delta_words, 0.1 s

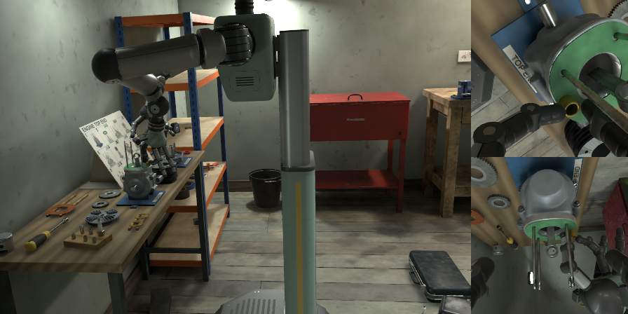R -378 368 1728, -9 70 -71, 99 0 -13, 100, tips 0 -60 145, 23 102 129, 0 58 147, -23 103 129. L -340 447 1572, -24 95 20, -71 -32 63, 15, tips 0 38 146, 23 -105 127, 0 6 136, -23 -104 128. Base. Camera 596, -1 27 96, 100 5 0

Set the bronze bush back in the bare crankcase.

R right 0 open 1t500500500i500500500m500500500r500500499 L right 0 close 5t500495501i500500500m500500500r500500501 B500500500
